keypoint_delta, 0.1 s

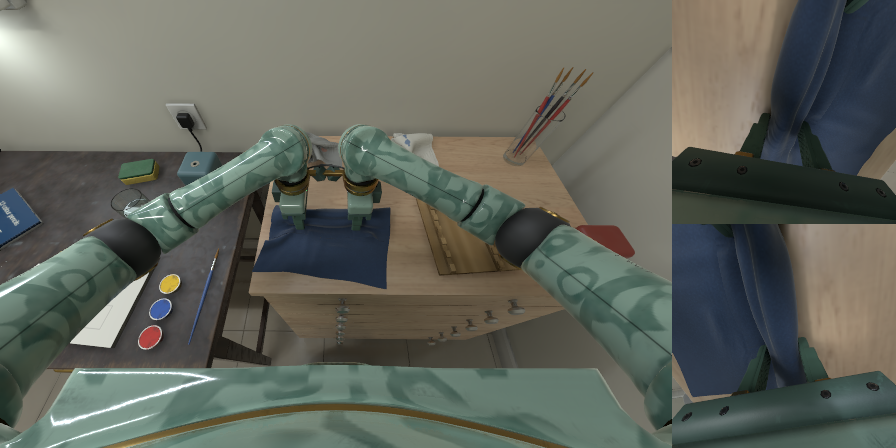R 48 502 331, 0 100 -1, 0 1 100, 37. L -85 505 335, 0 100 0, -1 0 -100, 38. Base. Head 0 58. Camera 1339, 0 85 53, 100 0 0

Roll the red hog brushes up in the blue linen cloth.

R500501500500499505500499496 L500501501500499504500499495 B500500500
